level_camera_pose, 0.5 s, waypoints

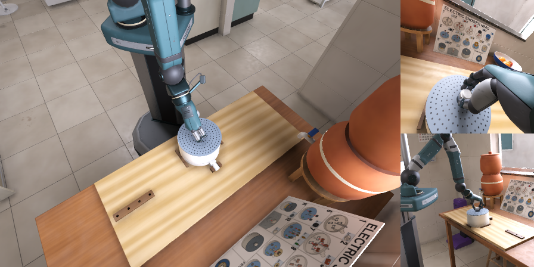R 12 605 373, 30 95 5, 17 0 -99, 22, tips 13 29 123, 25 62 124, 8 69 125. Base. Camera 748, 1 86 52, 100 -2 0
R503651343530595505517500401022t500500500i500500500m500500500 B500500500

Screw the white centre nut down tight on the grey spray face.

R502651343538592502506500400000t506523493i497490496m498481493
